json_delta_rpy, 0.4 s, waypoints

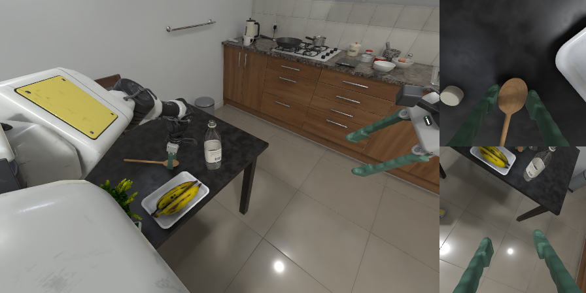R 619 36 440, 8 51 -86, 75 53 39, 70. L 514 709 30, -15 21 -97, -81 -59 0, 46. Head 42 41. Camera 163 57 744, 56 51 -66, 67 -74 0

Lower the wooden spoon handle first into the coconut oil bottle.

{"right": {"position": {"x": -0.7, "y": -0.4, "z": 0.3}}, "left": {"position": {"x": 25.8, "y": -27.3, "z": 138.3}, "rotation": {"roll": -10.1, "pitch": -16.3, "yaw": 11.1}, "grip": 0.29}}
